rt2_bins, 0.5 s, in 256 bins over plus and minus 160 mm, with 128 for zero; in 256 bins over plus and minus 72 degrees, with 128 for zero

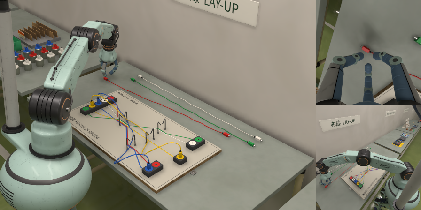R 547 455 41, 0 20 -98, 1 -98 -20, 26, tips 0 -21 146, 18 10 147, -18 10 147. Base. Camera -582 -1177 1044, 57 63 -52, 73 -68 -1

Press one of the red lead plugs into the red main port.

0 129 131 126 128 128 129 208 128 128 128 128 128 128 128 128 128 128 128 128
